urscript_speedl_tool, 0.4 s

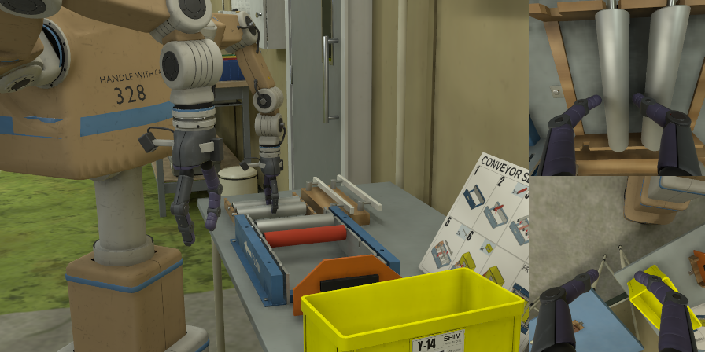R -102 317 965, 0 100 0, 38 0 93, 50, tips 0 -34 146, 0 33 146. L 3 572 1919, 0 100 0, -22 0 98, 43, tips 0 30 146, 0 -29 146. Base. Camera 613, -1 24 97, 100 3 0

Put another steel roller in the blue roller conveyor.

speedl(in_tool([0.001, -0.001, 0.000, 0.00, 0.00, 0.00]), a=5) # right
rq_move(153) # right
set_thumb([0.000, 0.000, 0.000]) # right
set_index([0.000, 0.000, 0.000]) # right
speedl(in_tool([0.001, 0.000, 0.026, 0.00, 0.00, 0.00]), a=5) # left
rq_move(169) # left
set_thumb([0.000, 0.000, 0.000]) # left
set_index([0.000, 0.000, 0.000]) # left
set_base([0.000, 0.000, 0.000])
